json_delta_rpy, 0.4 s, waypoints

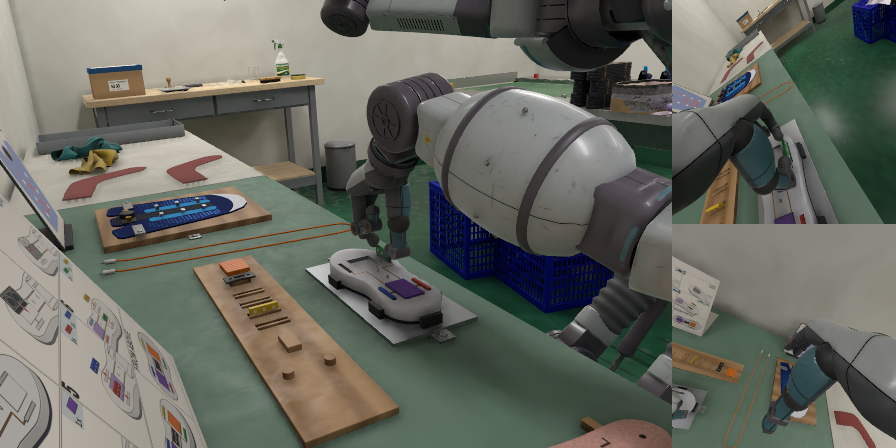R 654 -171 439, 0 0 -100, 100 0 0, 119, tips 21 -14 152, 30 130 154, 6 130 155. L 559 34 43, 1 -2 -100, -24 97 -2, 18, tips 24 -31 134, 26 -84 135, 9 -55 79. Camera 795 776 351, -21 -92 -32, -97 24 -7

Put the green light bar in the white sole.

{"right": {"position": {"x": -0.1, "y": 0.0, "z": 0.1}}, "left": {"position": {"x": -0.7, "y": -0.2, "z": -7.7}, "grip": 0.03, "thumb": {"thumb_x": 0.7, "thumb_y": -9.9, "thumb_z": -4.0}, "index": {"index_x": 1.8, "index_y": 10.8, "index_z": -4.2}, "middle": {"middle_x": 0.0, "middle_y": -0.1, "middle_z": 0.0}}}
